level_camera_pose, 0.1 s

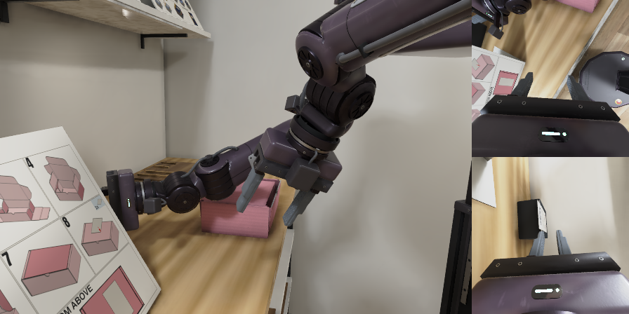R -302 231 629, -94 6 -33, -7 -100 1, 24. L 50 191 528, -39 87 29, 92 34 21, 70. Base. Camera 1137, 0 20 98, 100 -2 0
R425558407406506467493400501024 L512548382461587529592534521070 B500500500

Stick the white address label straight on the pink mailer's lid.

R420563403406506467493400501024
